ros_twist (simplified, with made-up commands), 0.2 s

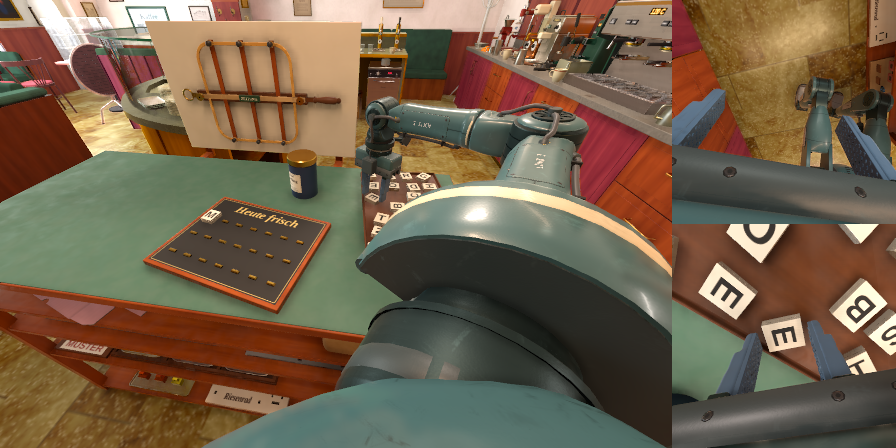R 328 -610 30, 0 0 -100, -99 15 0, 47. L 309 349 190, 0 0 -100, 0 -100 0, 110. Base. Head -55 40. Camera 78 -70 412, 44 -63 -64, -82 -57 0

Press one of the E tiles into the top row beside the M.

right_twist: {linear: {x: 0.000, y: 0.000, z: -0.025}, angular: {x: 0.00, y: 0.00, z: 0.00}}
right_gripper: {position: 0.047}
left_twist: {linear: {x: 0.000, y: 0.000, z: 0.000}, angular: {x: 0.00, y: 0.00, z: 0.00}}
left_gripper: {position: 0.110}
cmd_vel: {linear: {x: 0.000, y: 0.000}, angular: {z: 0.00}}
head: {pan: 0.00, tilt: 0.00}
